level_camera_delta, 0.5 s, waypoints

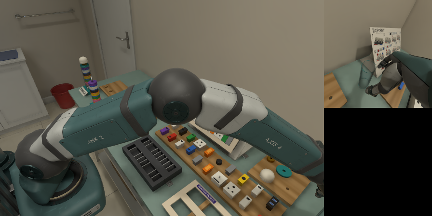R 484 531 288, 20 92 33, 86 0 -52, 46, tips 15 5 124, 15 88 125, 6 44 74. Base. Camera 718, -1 58 81, 100 1 0

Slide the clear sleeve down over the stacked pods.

R529505506500499500501t500500500i500500500m500500500 B500500500
